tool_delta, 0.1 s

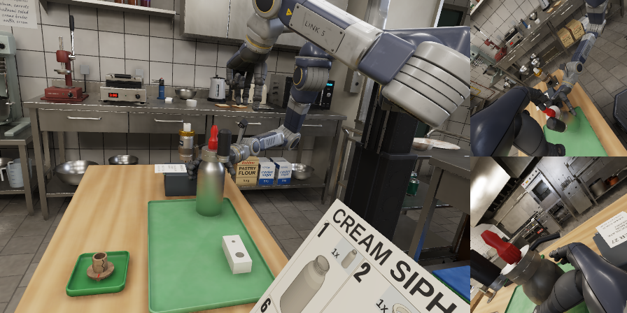R -40 299 790, 1 17 -98, -100 0 -1, 96, tips 15 -13 123, 21 106 124, 4 106 125, -13 107 122, -28 105 102. L 40 87 709, 0 100 0, 34 0 -94, 70, tips 15 -4 125, 24 -89 126, 6 -90 126, -10 -40 66, -21 -39 60. Base. Camera 1266, 3 30 95, 100 -9 0

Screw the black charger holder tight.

R505499467500500500500t500500500i501501500m500500500r500500500l500500500 L500500500500500500501t500501500i500500500m500500500r500500500l501500500 B500500500
